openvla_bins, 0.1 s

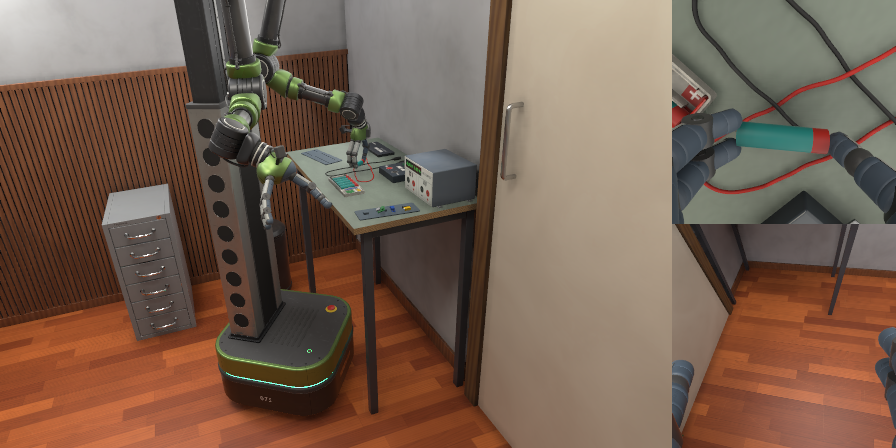R -85 -28 1065, 45 84 -31, -84 28 -46, 126, tips 0 -75 146, 12 74 147, -12 74 147. L 88 -244 1881, -2 90 43, 53 -36 77, 60, tips 0 39 145, 12 -38 146, -12 -38 147. Base. Camera 648, -6 -90 -43

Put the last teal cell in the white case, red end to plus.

128 128 128 128 128 128 255 128 128 128 128 128 128 128 128 128 117 132 120 129 147 136 91 128 128 128 128 128 128 128 128 128 128 128 128
